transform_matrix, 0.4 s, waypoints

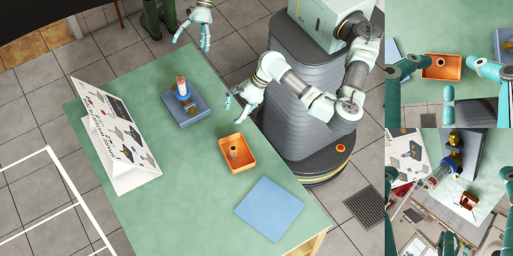R 495 -208 234, 58 43 -69, -78 53 -32, 142, tips 0 -82 146, 71 41 147, -71 41 147. L 541 172 252, 54 -5 -84, 35 -90 27, 55, tips 0 36 146, 31 -18 147, -31 -18 146. Camera 1020 938 1603, -20 -50 -84, -87 49 -9
right matrix: -0.231 -0.784 0.576 0.495 -0.725 0.534 0.435 -0.208 -0.648 -0.318 -0.692 0.234; gripper: 0.142; thumb: 0.000 -0.082 0.146; index: 0.071 0.041 0.147; middle: -0.071 0.041 0.147
left matrix: 0.765 0.349 0.541 0.541 0.442 -0.896 -0.047 0.172 0.468 0.275 -0.840 0.252; gripper: 0.055; thumb: 0.000 0.036 0.146; index: 0.031 -0.018 0.147; middle: -0.031 -0.018 0.146

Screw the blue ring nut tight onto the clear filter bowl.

done
